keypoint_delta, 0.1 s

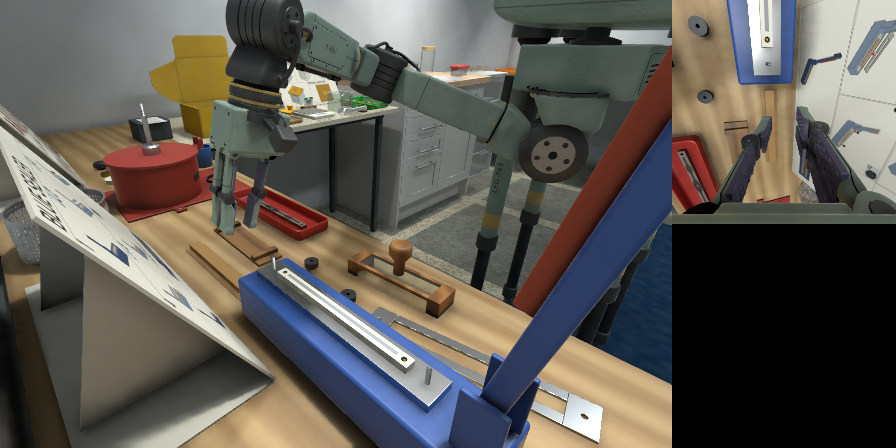R -137 223 463, -23 97 -11, -71 -24 -66, 31. Base. Camera 1161, 0 46 89, 100 0 0

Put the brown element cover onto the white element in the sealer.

R454521533518500514516509513 B500500500
